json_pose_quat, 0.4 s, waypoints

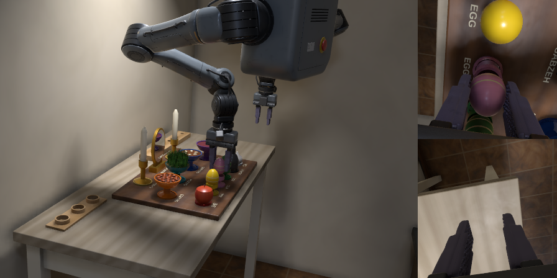R 279 -481 115, 0 0 -100, -97 -26 0, 38. L 161 65 88, 0 0 -100, 97 25 0, 41. Base. Camera -578 1336 634, 50 -81 -30, -84 -54 7
{"right": {"position": [0.279, -0.481, 0.115], "rotation": [0.000, -0.794, 0.608, 0.000], "gripper": 0.038}, "left": {"position": [0.161, 0.065, 0.088], "rotation": [0.001, 0.612, 0.791, -0.001], "gripper": 0.041}, "base": [0.000, 0.000, 0.000]}

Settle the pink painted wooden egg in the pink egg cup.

{"left": {"position": [0.162, 0.065, 0.073], "rotation": [0.001, 0.613, 0.790, -0.001], "gripper": 0.036}}
